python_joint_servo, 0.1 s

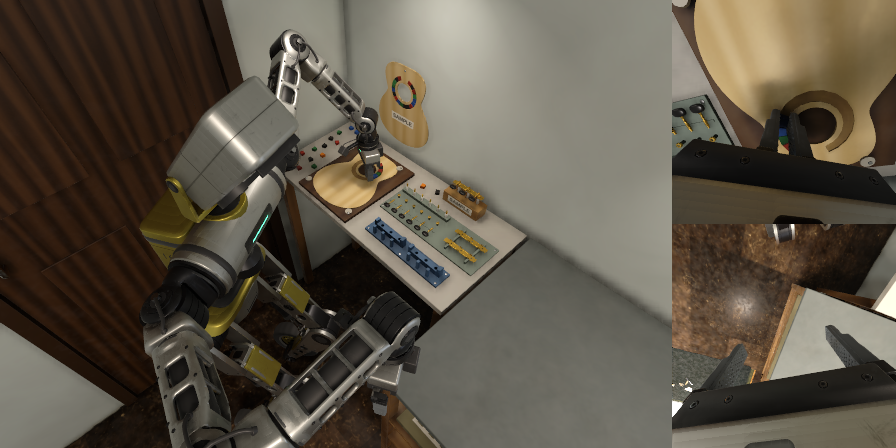R joints 106 45 -90 103 -76 99 -121, 428 -183 221, 0 0 -100, 0 100 0, 110. L joints 27 119 -73 116 -75 41 -155, 199 511 20, 3 -5 -100, -52 86 -5, 13. Torso joints 355. Base. Camera 476 -446 950, -26 60 -76, 95 31 -8
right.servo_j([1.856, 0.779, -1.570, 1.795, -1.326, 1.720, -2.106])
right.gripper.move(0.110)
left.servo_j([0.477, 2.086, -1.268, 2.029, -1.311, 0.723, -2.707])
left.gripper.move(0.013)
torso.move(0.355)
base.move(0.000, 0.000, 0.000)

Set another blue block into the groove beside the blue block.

right.servo_j([1.857, 0.777, -1.570, 1.794, -1.325, 1.721, -2.105])
left.servo_j([0.428, 2.070, -1.218, 2.048, -1.402, 0.743, -2.600])
left.gripper.move(0.000)
